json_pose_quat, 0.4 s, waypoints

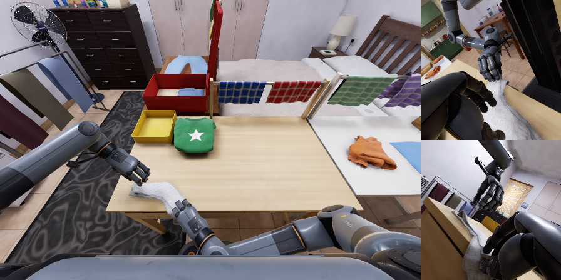R 270 119 792, 47 44 -76, 60 47 64, 9, tips 17 35 123, 25 60 124, 6 62 124, -13 55 121. L 371 294 865, -11 -10 -99, 34 93 -14, 40, tips 17 -19 123, 26 -75 125, 6 -75 124, -15 -75 121. Base. Head 0 50. Camera 127 0 1398, 64 0 -77, 0 -100 0
{"right": {"position": [0.270, 0.119, 0.792], "rotation": [0.125, 0.403, 0.848, 0.321], "gripper": 0.009, "thumb": [0.017, 0.035, 0.123], "index": [0.025, 0.060, 0.124], "middle": [0.006, 0.062, 0.124], "ring": [-0.013, 0.055, 0.121]}, "left": {"position": [0.371, 0.294, 0.865], "rotation": [0.047, -0.176, -0.981, 0.062], "gripper": 0.040, "thumb": [0.017, -0.019, 0.123], "index": [0.026, -0.075, 0.125], "middle": [0.006, -0.075, 0.124], "ring": [-0.015, -0.075, 0.121]}, "base": [0.000, 0.000, 0.000], "head": [-0.001, 0.872]}

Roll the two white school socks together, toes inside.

{"right": {"position": [0.271, 0.120, 0.796], "rotation": [0.114, 0.408, 0.855, 0.299], "gripper": 0.000, "thumb": [0.021, 0.067, 0.108], "index": [0.023, 0.041, 0.116], "middle": [0.006, 0.053, 0.120]}, "left": {"index": [0.026, -0.074, 0.124], "middle": [0.006, -0.075, 0.125], "ring": [-0.015, -0.076, 0.121]}}
